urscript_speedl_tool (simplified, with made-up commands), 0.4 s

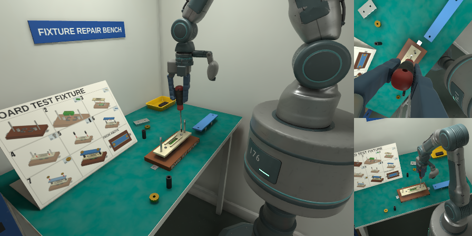R 25 269 744, -1 100 0, 97 1 -26, 30. Base. Camera 483, 0 43 90, 100 0 0

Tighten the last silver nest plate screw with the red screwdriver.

speedl(in_tool([0.004, -0.003, -0.002, 0.01, -0.02, -1.27]), a=5)
rq_move(195)
set_base([0.000, 0.000, 0.000])
